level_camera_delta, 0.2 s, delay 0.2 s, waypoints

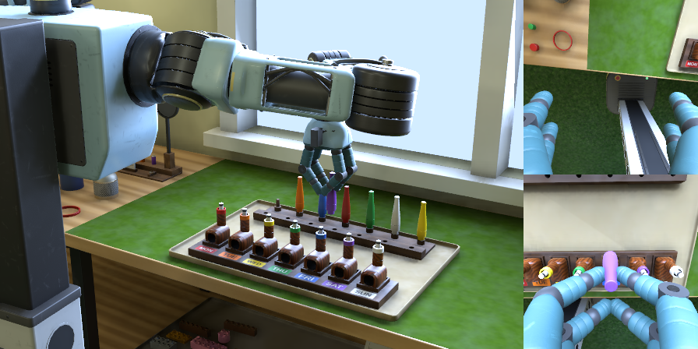R 118 481 1305, 0 100 1, 84 0 -54, 6, tips 19 -11 130, 19 11 130, -19 5 128, -19 -5 128. L -360 352 1479, 0 100 0, 89 0 -46, 112, tips 19 66 131, 19 -66 131, -19 -66 131, -19 66 131. Base. Camera 1439, 0 33 94, 100 1 0

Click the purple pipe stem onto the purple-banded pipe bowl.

R523502429498500500494t500517491i500473484m500480487r500520487 L500500500500500500500 B500500500
